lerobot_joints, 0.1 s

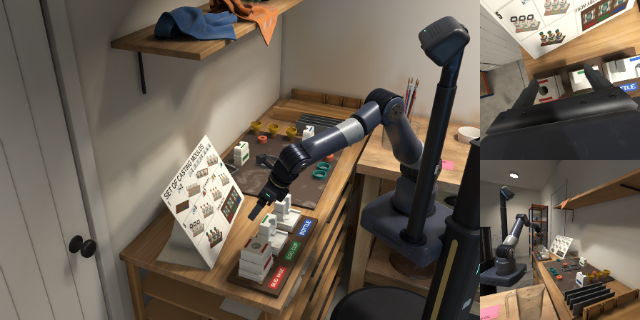R joints -86 45 54 -25 66 62, 192 617 206, 41 24 -88, 51 -86 0, 92. Torso joints 511. Base. Camera -743 1324 1050, 72 -49 -50, -57 -82 -1
{"j1.pos": -85.7, "j2.pos": 44.8, "j3.pos": 54.2, "j4.pos": -25.1, "j5.pos": 65.8, "j6.pos": 62.5, "grip.pos": 84, "t1.pos": 511.0, "forward.pos": 0.0, "left.pos": 0.0, "turn_left.pos": 0.0}

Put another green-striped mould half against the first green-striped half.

{"j1.pos": -79.5, "j2.pos": 41.0, "j3.pos": 59.5, "j4.pos": -23.1, "j5.pos": 62.7, "j6.pos": 56.8, "grip.pos": 84, "t1.pos": 511.0, "forward.pos": 0.0, "left.pos": 0.0, "turn_left.pos": 0.0}
